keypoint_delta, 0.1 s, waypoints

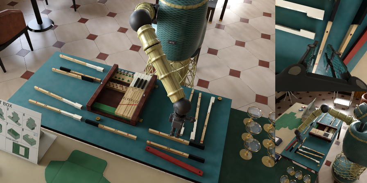R 236 1179 796, -1 100 2, -35 1 -94, 26. Base. Camera 2050, 2 73 68, 100 -2 0

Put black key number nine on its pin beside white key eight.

R500506501500500498500500498 B500500500
